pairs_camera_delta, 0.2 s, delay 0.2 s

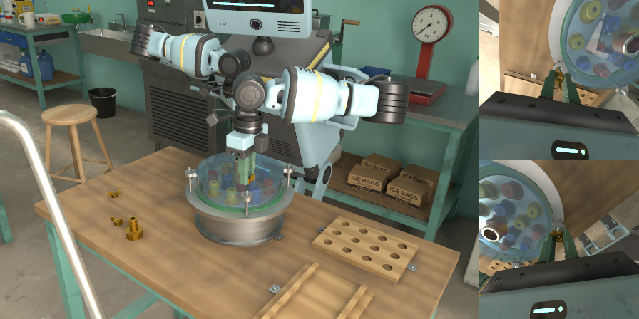R -16 -73 1219, -1 90 44, -35 -42 84, 17. L 16 41 981, -2 90 44, 51 -37 78, 17. Base. Camera 1522, 1 -90 -43

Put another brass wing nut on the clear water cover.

R: position x=+0 y=+8 z=+4 rotation rx=-0.2 ry=+0.0 rz=-0.1 grip=-9 | L: position x=+0 y=+7 z=+3 rotation rx=-0.1 ry=+0.0 rz=+0.2 grip=-9 | base forward=+0 left=+0 turn_left=+0.0
